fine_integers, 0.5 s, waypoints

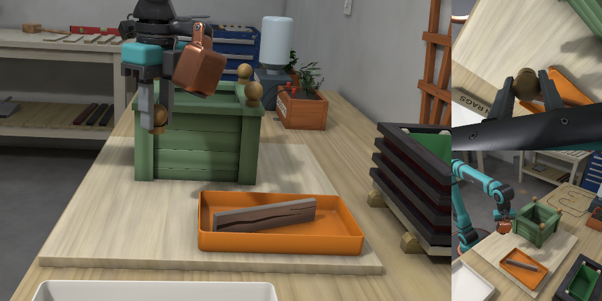R 520 -39 183, 0 0 -100, 64 77 0, 33. Camera 542 -795 396, 12 94 -33, 99 -10 6
52025,-3946,18311,10641,29547,-60,3343

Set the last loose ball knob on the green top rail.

50522,3898,25599,-2194,31366,-35,2359
